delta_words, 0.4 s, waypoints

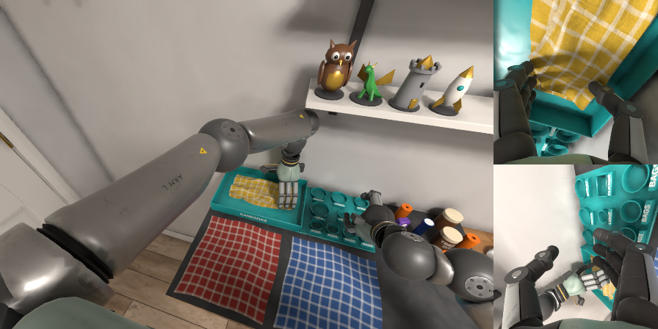R 316 500 344, 17 57 80, -29 81 -51, 49, tips 0 -34 145, 23 33 147, 0 33 147, -23 33 147. L 138 623 511, -1 100 -3, -3 3 100, 75, tips 0 28 145, 23 -65 148, 0 -65 148, -23 -69 147. Base. Camera 651, 0 69 72, 100 0 0

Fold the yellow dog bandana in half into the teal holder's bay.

R right 0 tipleft 1 open 1t500500500i500500500m500500500r500500500 L up 1 tipaway 0 open 7t500501500i500493499m500494499r500500500 B500500500
